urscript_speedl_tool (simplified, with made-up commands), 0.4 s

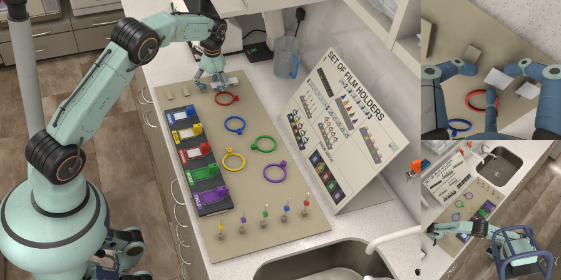R -4 1071 1251, 0 100 0, 95 0 30, 44, tips 0 -30 133, 26 15 133, -26 15 132. Base. Camera 1086, -1 74 68, 100 1 0

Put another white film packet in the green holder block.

speedl(in_tool([0.002, 0.004, -0.001, -0.01, 0.00, 0.00]), a=5)
rq_move(217)
set_thumb([0.000, 0.031, 0.000])
set_index([-0.029, -0.019, -0.003])
set_middle([0.026, -0.016, -0.001])
set_base([0.000, 0.000, 0.000])
